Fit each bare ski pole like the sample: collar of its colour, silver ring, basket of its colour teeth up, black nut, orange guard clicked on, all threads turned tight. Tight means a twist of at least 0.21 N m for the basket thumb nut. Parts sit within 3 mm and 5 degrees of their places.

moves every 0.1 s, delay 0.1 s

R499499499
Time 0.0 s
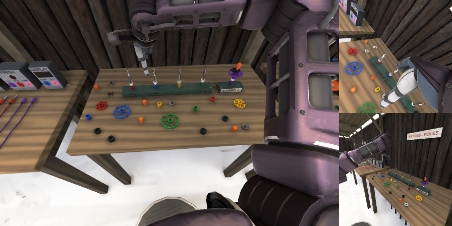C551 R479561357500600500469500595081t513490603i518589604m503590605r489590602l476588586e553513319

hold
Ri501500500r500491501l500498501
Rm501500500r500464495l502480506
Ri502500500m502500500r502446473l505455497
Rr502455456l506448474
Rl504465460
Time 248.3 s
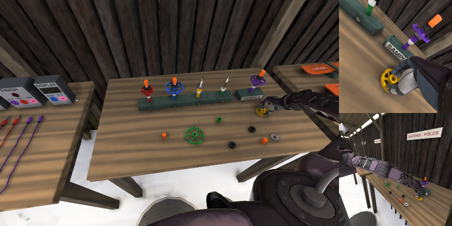C551 R622631362500600500492500600027t513520604i520559605m505559605r492534555l482533551e605553285

Rt500504500i500495500m500495500
hold
Rm500495500
Rt500504500i500502500m500501500
hold
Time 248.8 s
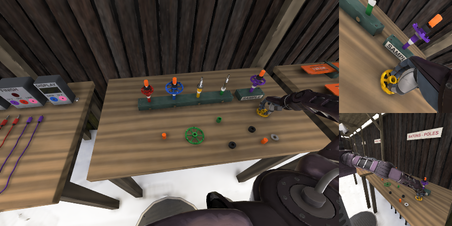C551 R622631362500600500492500600019t513523604i520555605m505554605r492534555l482533551e605553285

Rt500504499i499497499m500497499l500500499
Rt501510497i499492498m500493498r500500498l501500498
Rt501510497m500492498
Rm500495498r500500497l501500498
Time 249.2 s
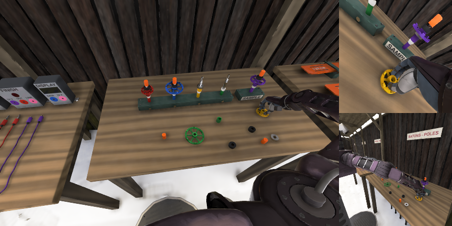C551 R622631362500600500492500600016t513525604i520555605m505554605r492534554l482533549e605553285

Rt501511496m500495498l501500498
Rr500500498
Rt501512496i499494499m500494498r499500498l500500498
Rr499500498l500500498
R497496499500499500500
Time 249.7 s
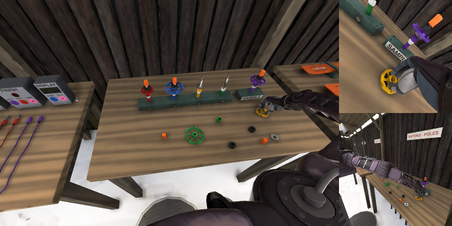C551 R622631362500600500492500600016t513526604i520554605m506553605r492534551l483533547e605553285

R493489499500497500500r500500498l500500498
R486480499500495500500
R476474499500494500500
R465470499500494500500
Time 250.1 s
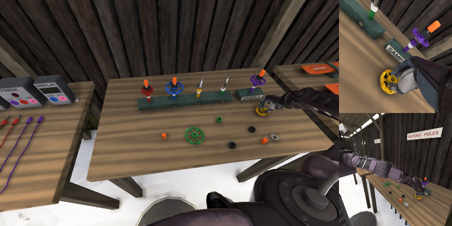C551 R620629362500600500489500599016t513526604i520554605m506553605r492533550l482533545e606552283

R457469500500494500500i499493498r500501499l500501499
R453470501500493500500t501514496i499492498m499493498
R451471502500493500500t501516495i499491497m499492497
R451473504500494501500t501517494r500501499l500501499
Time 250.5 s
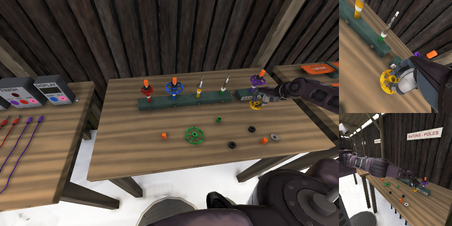C551 R603615362501600500479500598016t513526604i520554605m506553605r492534548l482534544e608548278

R451473506500494501500
R451473507500494500500t502518494i498491497m500491496
R451474509500494500500r500501499
R452474511500494500500
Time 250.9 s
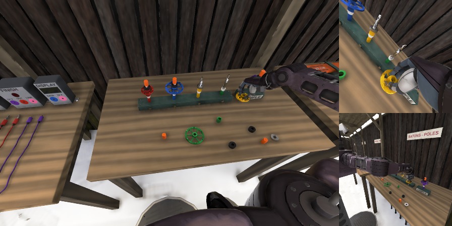C551 R584604365500600500471500596015t513526604i521553605m505553605r492535547l482535543e608547279

R452474514500494501500
R453474516500494500500
R453475518500494500500
R454476519500494500500
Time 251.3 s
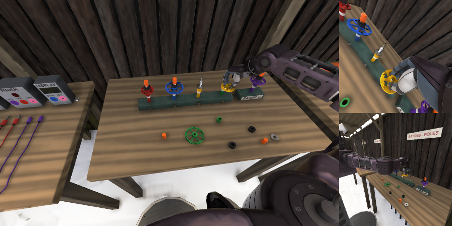C551 R564593371500600500463500593015t513526604i520554605m505553605r492536547l482535543e603548289

R457479520500493500500
R462485519500493500500
R467493517500494500500
R474500514500494500500
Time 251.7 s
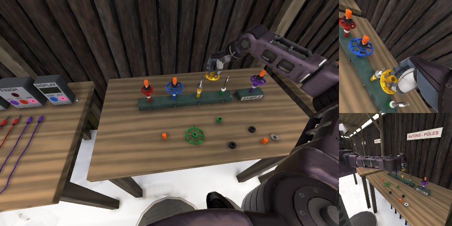C551 R549586378500600500455500589015t513526604i520554605m505553605r492536547l482535543e594548303

R484507509501494500500
R493510503501495501500
R498507500e501491501
R499502499500499500500
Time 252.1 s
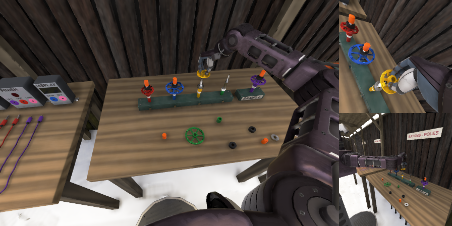C551 R540587384500600500447500585015t513526604i520554605m505553605r492536547l482535543e589550308

hold
hold
hold
hold
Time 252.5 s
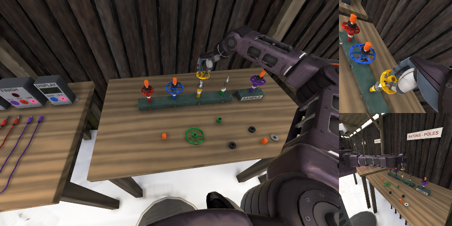C551 R540588384500600500446500584015t513526604i520554605m505553605r492536547l482535543e588547308

R500499498
hold
hold
R500500499
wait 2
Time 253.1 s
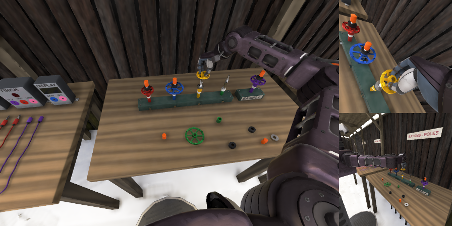C551 R540588383500600500446500584015t513526604i520554605m505553605r492536547l482535543e589547308

R499499499
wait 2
R499500499
R498502498
R498504498
R498505498
R499505498
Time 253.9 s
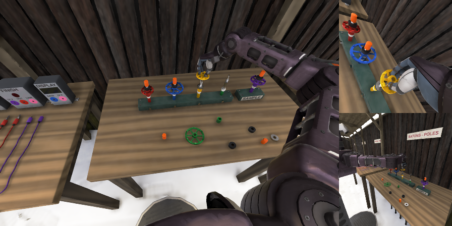C551 R540589383500600500446500584015t513526604i520554605m505553605r492536547l482535543e589548308

R499505498
R499505499
R499505499
R499505499
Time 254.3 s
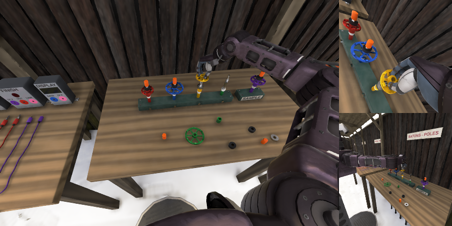C551 R540592383500600500446500584015t513526604i520554605m505553605r492536547l482535543e589548308

R499506499
R499506499
R499505499
R499505499
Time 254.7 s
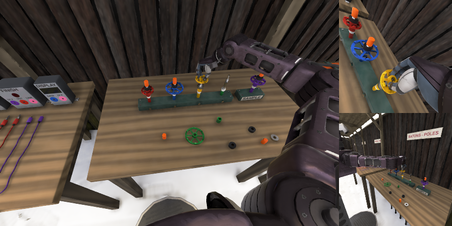C551 R540595383500600500446500584015t513526604i520554605m505553605r492536547l482535543e589549308

R500505499
R500505499t501517494i498490497
R499505499
R499505499
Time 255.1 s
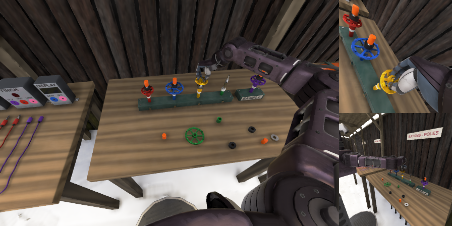C551 R540597383500600500446500584015t513526604i520553605m505553605r492536547l482535543e589550308

R499505499
R499505499
R499506499
R499506499
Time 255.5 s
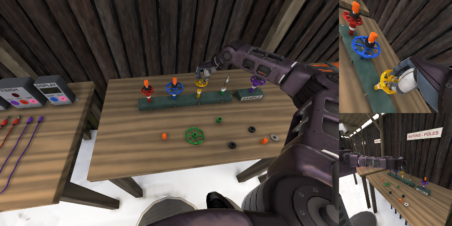C551 R540599383500600500446500584015t513526604i520554605m505553605r492536547l482535543e589551308

R499506499
R499505499
R499505499
R499505499
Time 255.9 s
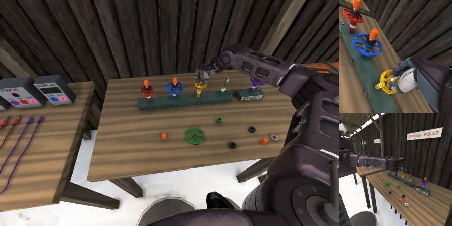C551 R540602383500600500446500584015t513526604i520554605m505553605r492536547l482535543e588552308

R499505499
R499505499
R499506499
R499506499
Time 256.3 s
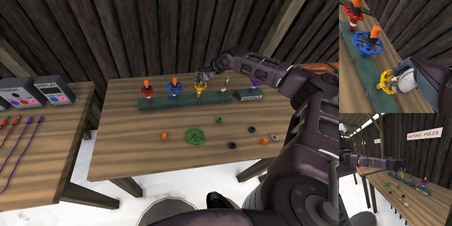C551 R540604383500600500446500584015t513526604i520553605m505553605r492536547l482535543e588553308

R499499499
hold
hold
hold
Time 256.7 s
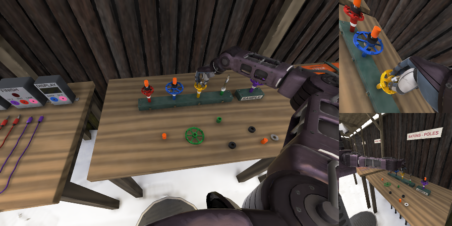C551 R540604383500600500446500584015t512526604i520553605m505553605r492536547l482535543e588553308

hold
hold
Rt501510497i499494498m500495498
R499497499t500502500i500499500m500499500
R499490499500499500500t500498500i500502500m500502500
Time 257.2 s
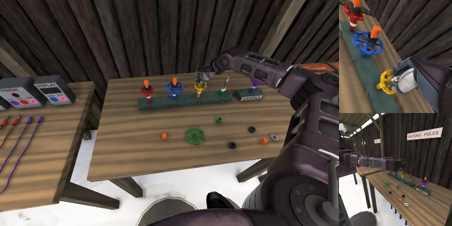C551 R540604383500600500446500584015t512525604i520553605m505553605r492536547l482535543e588553308

R500480499500498500500t500497500i500504500m500504500
R500468497500498500500t500493500i500508500m500509500r500499501l500500501
R501461495500498500500t500485500i500515500m500516500r500498503l501498502
R504467488500498500500t500488500i500512500m500512500r500499505l500498504
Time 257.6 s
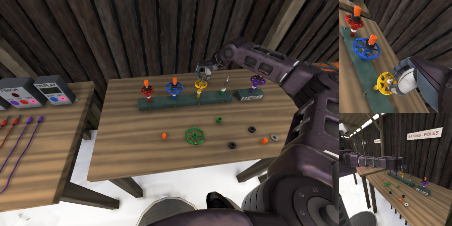C551 R540595383500600500445500583026t512520604i520559605m505559605r492535547l482535543e589551308

R508478479500498500500i500507500r500499504l500499503
R513496468500498500500l500500502
R517510459500497500500r500501503l501500501
R520521454r500500504l501500501
